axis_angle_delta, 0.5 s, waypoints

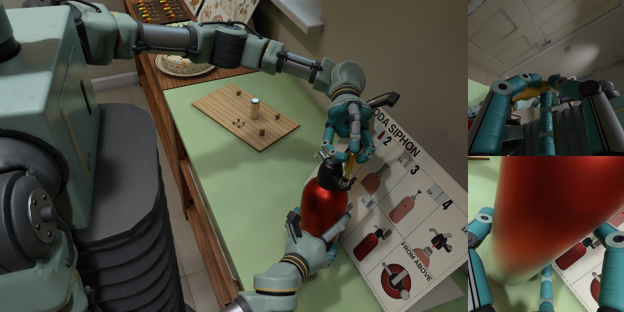R 548 3 100, 70 67 -24, 69 -72 0, 110, tips 0 -77 146, 48 30 148, -47 29 148. L 552 -12 346, -30 -95 0, 1 0 100, 14, tips 0 12 146, 13 -8 146, -15 -9 146. Base. Camera 243 -505 850, 13 71 -69, 98 -18 0

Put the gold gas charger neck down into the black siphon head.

right position: 0.0 0.0 0.1; rotation: 0.24 -0.95 0.20 0.3; gripper: 9.5; thumb: -0.1 2.2 0.4; index: 0.1 -1.4 0.0; middle: 0.2 -1.4 -0.1
left position: -0.2 0.1 -1.5; rotation: 0.44 0.83 -0.34 0.1; gripper: 0.0; thumb: 0.0 -0.2 -0.1; index: -1.3 0.2 -0.6; middle: 1.4 0.3 -0.6
base: 0.0 0.0 0.0
